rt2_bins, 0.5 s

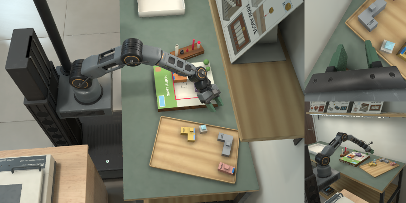R 708 -176 117, 47 -63 -62, -81 -59 -1, 42. Base. Camera 378 -943 1485, 1 51 -86, 100 -6 -2

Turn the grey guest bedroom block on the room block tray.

0 147 56 128 115 111 193 140 128 128 128
